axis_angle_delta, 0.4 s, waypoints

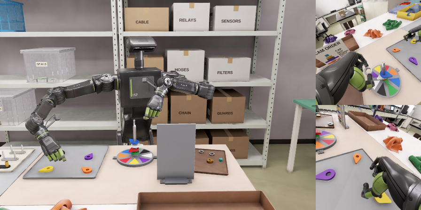R 476 -477 55, -14 36 -92, 93 37 0, 31, tips 16 15 108, 16 78 108, 6 43 74, -10 41 66, -22 39 60. L 464 -55 222, -14 -35 -93, -93 37 0, 13, tips 18 -27 107, 18 -65 108, 6 -45 63, -10 -43 56, -22 -42 51. Base. Camera 1701 -311 642, -93 24 -26, 25 97 0

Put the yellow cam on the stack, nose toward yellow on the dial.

right position: -0.2 -6.8 -2.6; rotation: -0.04 0.00 -1.00 15.3; gripper: 3.1; thumb: 0.0 0.0 0.0; index: 0.0 0.0 0.0; middle: 0.0 0.0 0.0; ring: 0.0 0.0 0.0; little: 0.1 0.0 0.0
left position: -1.0 -5.3 0.7; rotation: -0.06 -0.09 -0.99 2.5; gripper: 0.0; thumb: 0.0 -0.8 -0.4; index: 0.1 0.9 -0.4; middle: 0.0 0.0 0.0; ring: 0.0 0.0 0.0; little: 0.1 0.1 0.1
base: 0.0 0.0 0.0
